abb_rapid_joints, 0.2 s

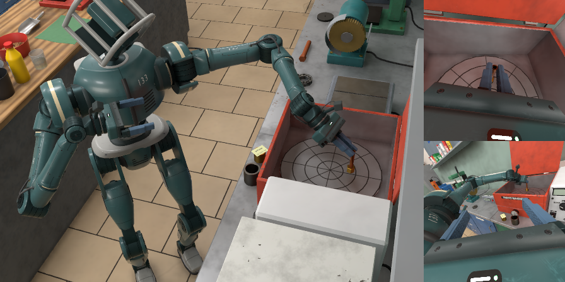R joints 47 32 -25 144 -94 55 9, 284 13 362, 8 99 -8, 99 -8 -7, 110. L joints 105 76 -110 92 -136 51 66, 584 556 195, 72 42 -55, 50 -86 0, 11. Torso joints 430. Camera 1398 -199 1254, -69 26 -68, 42 90 -8
T_ROB_R: MoveAbsJ [46.6,32.3,-25.4,143.8,-93.6,54.5,9.5], vmax, fine, tool0;
T_ROB_R: g_MoveTo 110.0;
T_ROB_L: MoveAbsJ [105.5,76.4,-110.0,91.9,-136.2,50.5,65.5], vmax, fine, tool0;
T_ROB_L: g_MoveTo 10.8;
Set_torso [430.5];

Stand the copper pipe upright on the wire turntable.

T_ROB_L: MoveAbsJ [105.3,76.2,-110.0,91.8,-136.4,50.5,65.8], vmax, fine, tool0;
T_ROB_L: g_MoveTo 0.0;
